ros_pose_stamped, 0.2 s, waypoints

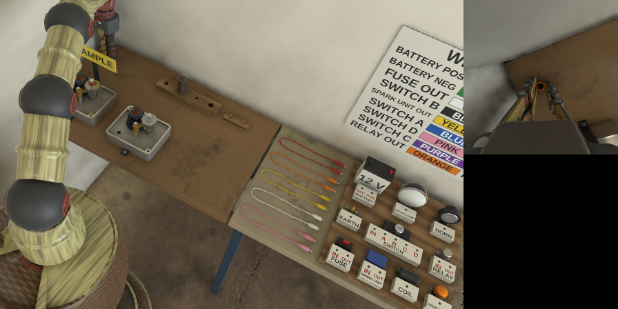R 725 410 21, 0 -1 -100, -24 -97 1, 19. Base. Camera -192 -467 1169, 56 18 -81, 50 -85 16
pose: {position: {x: 0.7247, y: 0.4100, z: 0.0212}, orientation: {x: 0.993, y: -0.122, z: -0.001, w: 0.003}}
gripper: {position: 0.0193}
base: {forward: 0.0000, left: 0.0000, turn_left: 0.000}

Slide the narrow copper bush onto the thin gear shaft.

pose: {position: {x: 0.7259, y: 0.4072, z: 0.0269}, orientation: {x: 0.993, y: -0.122, z: 0.000, w: 0.002}}
gripper: {position: 0.0000}
